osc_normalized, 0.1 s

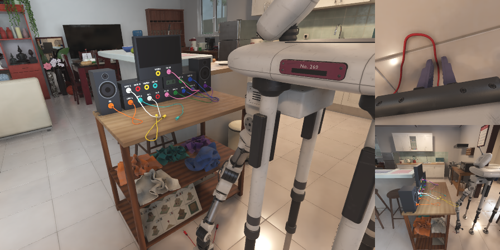R 410 175 12, 5 0 -100, 3 100 0, 18. Base. Camera -242 671 1209, 77 -51 -39, -57 -82 -5

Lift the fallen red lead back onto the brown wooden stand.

[0.000, 0.000, 0.000, 0.000, 0.000, 0.000, 0.75, 0.000, 0.000, 0.000]
